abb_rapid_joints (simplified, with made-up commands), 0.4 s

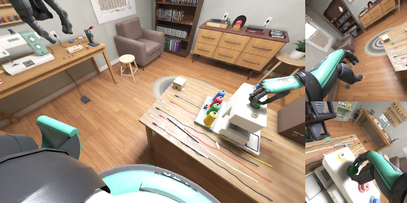R joints 84 44 -84 43 123 -92 -101, 549 -336 263, 1 1 -100, -16 99 1, 27, tips 15 26 125, 24 68 125, 6 67 126, -10 41 66, -22 39 59. L joints 113 107 -63 127 98 -89 22, 319 398 548, 14 0 -99, -99 0 -14, 40, tips 15 -19 125, 24 -74 126, 6 -74 125, -10 -40 66, -21 -40 59. Torso joints 332. Base. Head 20 48. Camera 94 27 644, 59 23 -77, 34 -94 -2
T_ROB_R: MoveAbsJ [84.4,43.9,-84.1,43.0,122.6,-92.3,-101.3], v10, fine, tool0;
T_ROB_R: g_MoveTo 27.1;
T_ROB_R: Set_thumb [14.9,25.6,124.6];
T_ROB_R: Set_index [23.9,68.4,124.9];
T_ROB_R: Set_middle [6.4,67.0,125.6];
T_ROB_R: Set_ring [-10.1,40.6,65.7];
T_ROB_R: Set_little [-21.6,39.0,59.5];
T_ROB_L: MoveAbsJ [113.4,106.8,-63.1,127.1,97.8,-88.9,21.6], v10, fine, tool0;
T_ROB_L: g_MoveTo 39.8;
T_ROB_L: Set_thumb [15.1,-19.2,124.6];
T_ROB_L: Set_index [23.7,-74.1,125.6];
T_ROB_L: Set_middle [5.7,-73.9,125.4];
T_ROB_L: Set_ring [-10.2,-40.1,65.8];
T_ROB_L: Set_little [-21.2,-39.5,59.1];
Set_torso [332.0];
Set_base [0.0,0.0,0.0];
Set_head [20.0,48.0];

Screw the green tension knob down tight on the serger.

T_ROB_R: MoveAbsJ [85.5,36.1,-84.7,30.8,119.9,-101.1,-113.1], v150, fine, tool0;
T_ROB_R: g_MoveTo 21.0;
T_ROB_R: Set_thumb [15.1,26.9,123.7];
T_ROB_R: Set_index [23.9,60.0,124.8];
T_ROB_R: Set_middle [6.3,64.8,125.0];
T_ROB_R: Set_ring [-10.1,40.6,65.3];
T_ROB_R: Set_little [-21.4,39.1,58.9];
T_ROB_L: MoveAbsJ [113.4,106.8,-63.1,127.0,97.9,-88.9,21.6], v10, fine, tool0;
T_ROB_L: g_MoveTo 39.9;
T_ROB_L: Set_thumb [15.6,-19.2,124.6];
T_ROB_L: Set_index [23.8,-74.8,125.6];
T_ROB_L: Set_middle [5.7,-74.0,125.4];
T_ROB_L: Set_ring [-10.2,-40.0,65.8];
T_ROB_L: Set_little [-20.8,-39.6,59.2];
Set_base [0.0,0.1,0.0];
